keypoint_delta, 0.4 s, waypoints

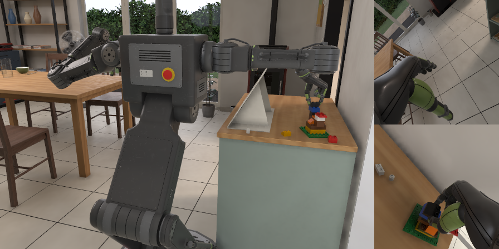R 564 328 1313, 1 100 1, 100 -1 -2, 13, tips 15 27 124, 15 67 125, 7 45 63, -10 43 56, -22 42 51. L -369 238 1632, 0 100 0, -35 0 -94, 96, tips 15 12 123, 21 -106 124, 4 -106 125, -13 -107 122, -28 -104 102. Base. Camera 1265, 0 31 95, 100 0 0

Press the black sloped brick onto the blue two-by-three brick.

R497514498513500499486500500t504537483i507463482m500500499r500500500l501499501 L500500500499500500499500500 B500500500
